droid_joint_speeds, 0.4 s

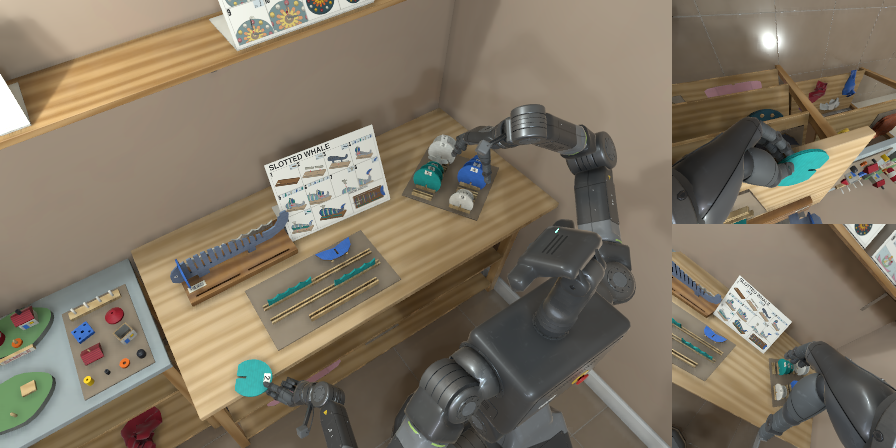R joints 113 38 -59 106 84 -114 64, 407 -156 517, 0 0 -100, 100 0 0, 96, tips 15 -12 123, 21 106 124, 4 106 125, -13 107 122, -28 104 102. L joints -22 48 -5 105 -12 -48 -103, 383 524 7, 83 56 0, 0 0 100, 1, tips 15 -38 125, 24 -55 125, 5 -54 126, -9 -41 58, -21 -40 53. Torso joints 321. Base. Camera -146 543 1360, 54 -29 -79, -52 -85 -4

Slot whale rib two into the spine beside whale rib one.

[0.00, 0.00, 0.00, 0.00, 0.00, 0.00, 0.00, 0.00, 0.000, 0.000, 0.000, 0.000, 0.000, 0.000, 0.000, 0.000, 0.000, 0.000, 0.000, 0.000, 0.000, 0.000, 0.000, -0.09, 0.15, 0.10, 0.21, 0.16, -0.14, -0.01, 1.00, 0.000, 0.000, 0.000, 0.000, 0.000, 0.000, 0.000, 0.000, 0.000, -0.001, -0.006, -0.005, -0.001, -0.002, -0.004, 0.000, 0.000, 0.000, 0.000]
